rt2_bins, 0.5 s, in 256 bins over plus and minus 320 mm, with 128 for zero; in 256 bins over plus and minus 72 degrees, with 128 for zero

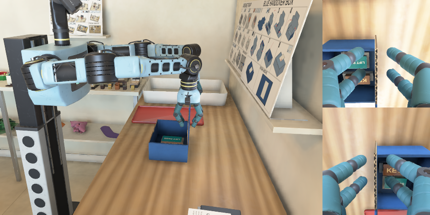R 594 -149 195, 2 4 -100, -100 2 -2, 27, tips 19 -21 131, 19 22 131, -19 22 131, -19 -22 131. L 600 145 194, 3 -4 -100, 100 -2 3, 31, tips 18 22 131, 19 -25 131, -19 -24 131, -19 24 131. Base. Camera 598 -1072 592, -11 93 -35, 99 12 1

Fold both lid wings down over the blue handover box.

0 128 128 128 128 128 128 233 128 131 128 128 125 128 128 125 128 128 131 128 128 128 128 128 128 128 228 128 124 128 128 131 128 128 131 128 128 125 128 128 128 128
